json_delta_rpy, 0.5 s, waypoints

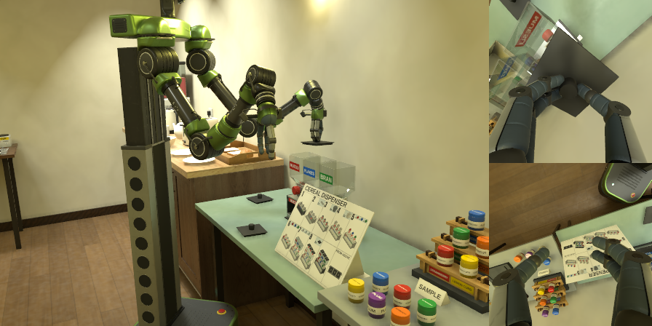R 564 -471 1220, 0 1 -100, -45 89 1, 65, tips 0 -41 145, 12 40 146, -12 40 146. L 618 321 1130, 0 -10 -100, 20 97 -10, 17, tips 0 16 145, 12 -18 146, -12 -17 146. Base. Camera 886 -1807 1494, -28 94 -22, 96 28 -4

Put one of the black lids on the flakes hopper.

{"right": {"position": {"x": -0.1, "y": -0.3, "z": -0.1}, "rotation": {"roll": 0.1, "pitch": 0.0, "yaw": 0.0}, "thumb": {"thumb_x": 0.0, "thumb_y": 0.1, "thumb_z": 0.0}, "index": {"index_x": 0.0, "index_y": 0.3, "index_z": 0.0}, "middle": {"middle_x": 0.0, "middle_y": 0.3, "middle_z": 0.0}}, "left": {"position": {"x": 26.8, "y": -141.6, "z": 7.7}, "rotation": {"roll": 4.4, "pitch": -0.1, "yaw": -6.3}, "grip": 0.02, "thumb": {"thumb_x": 0.0, "thumb_y": -14.1, "thumb_z": -5.9}, "index": {"index_x": 0.0, "index_y": 11.8, "index_z": -4.0}, "middle": {"middle_x": 0.0, "middle_y": 12.3, "middle_z": -4.8}}, "base": {"forward": -0.1, "left": 0.0, "turn_left": 0.0}}
